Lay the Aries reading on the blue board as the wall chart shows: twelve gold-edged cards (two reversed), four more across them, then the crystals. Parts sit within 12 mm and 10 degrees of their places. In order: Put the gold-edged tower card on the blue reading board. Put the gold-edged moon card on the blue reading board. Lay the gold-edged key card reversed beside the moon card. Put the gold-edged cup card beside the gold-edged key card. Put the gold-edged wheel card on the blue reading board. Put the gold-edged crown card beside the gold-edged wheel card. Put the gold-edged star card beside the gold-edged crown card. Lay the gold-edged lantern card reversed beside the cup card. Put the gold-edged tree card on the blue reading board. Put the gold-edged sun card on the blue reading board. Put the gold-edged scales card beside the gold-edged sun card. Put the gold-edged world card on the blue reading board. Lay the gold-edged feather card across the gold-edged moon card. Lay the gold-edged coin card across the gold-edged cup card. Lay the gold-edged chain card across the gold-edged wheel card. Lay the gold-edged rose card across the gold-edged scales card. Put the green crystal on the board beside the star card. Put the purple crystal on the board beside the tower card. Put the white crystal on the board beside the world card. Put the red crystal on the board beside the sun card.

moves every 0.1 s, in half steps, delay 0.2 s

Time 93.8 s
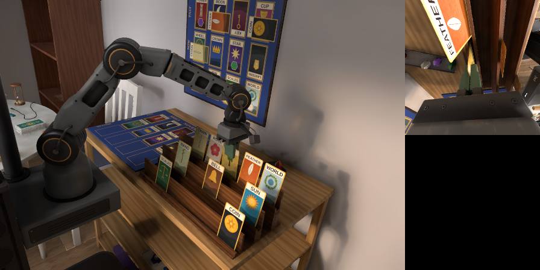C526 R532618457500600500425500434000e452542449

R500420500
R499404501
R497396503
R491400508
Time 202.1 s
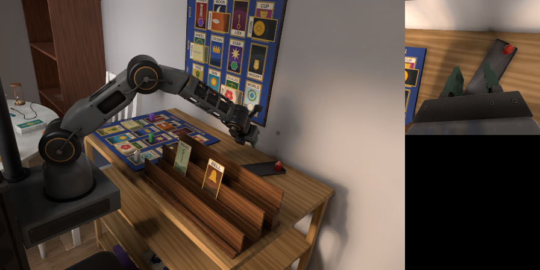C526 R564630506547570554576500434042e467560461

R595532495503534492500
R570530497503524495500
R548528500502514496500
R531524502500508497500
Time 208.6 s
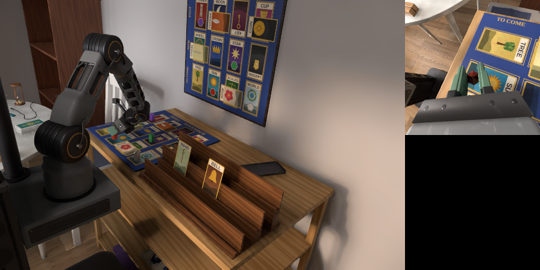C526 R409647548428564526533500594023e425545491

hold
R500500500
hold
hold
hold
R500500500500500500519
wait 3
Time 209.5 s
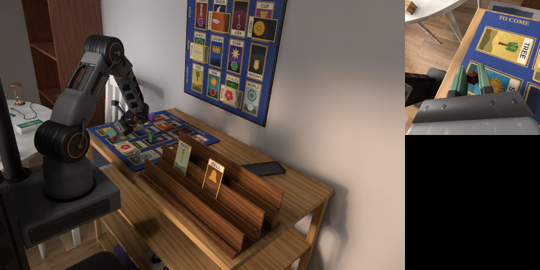C526 R408649549428564525533500595023e425546492

hold
hold
hold
hold
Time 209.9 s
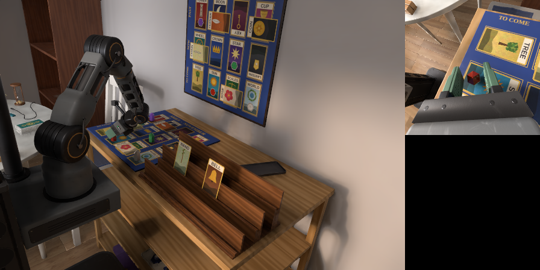C526 R408649549428564525533500595042e425546492

R500482500500500500540
R501460499500500500540
R503436495500502500540
R509424489500502500540
R521426473500506500540
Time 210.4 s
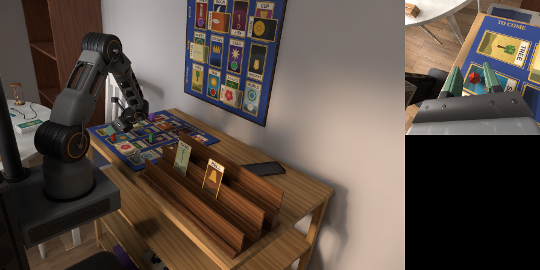C526 R408642548428564525533500594052e423542488

R536436457500512500533
R554446438500520500500
R566454424500528500500
R574456415499536501500
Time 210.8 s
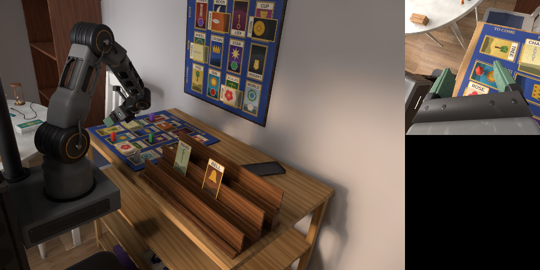C526 R416628540430565532541500591088e421534474

R574456412499538501500
R574460415500536500500
R571464420499534499500
R559468431499526499500
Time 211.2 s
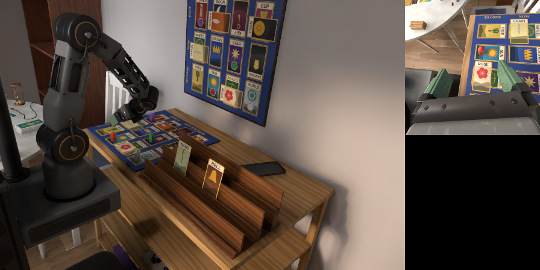C526 R431619522441564549563500577094e417527455

R548472443500520500500
R539480457500512500500
R530486468499508501500
R517492483
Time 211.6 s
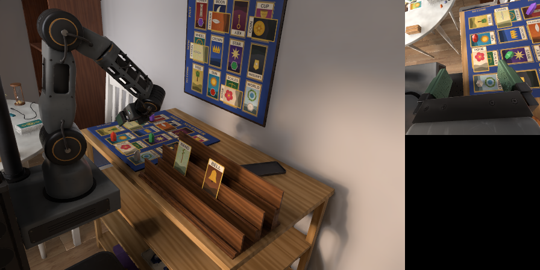C526 R442613510449564557575500567094e411526448

hold
hold
hold
hold
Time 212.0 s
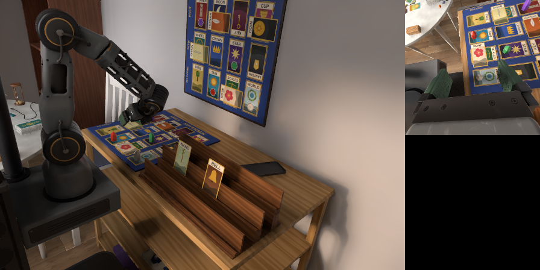C526 R444612508450564558576501565094e411526447

hold
hold
hold
hold
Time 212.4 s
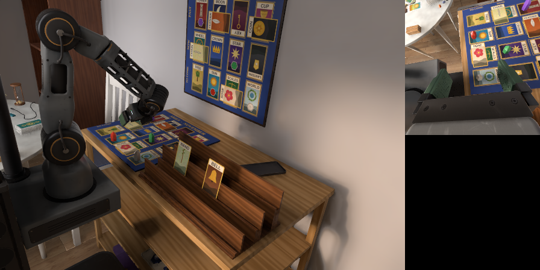C526 R444612508450564558576501565094e411526447

hold
hold
hold
hold
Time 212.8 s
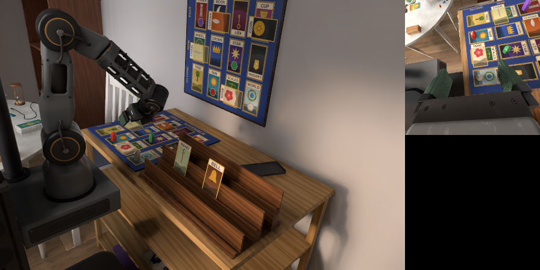C526 R444612508450564558576501565094e411526447

done
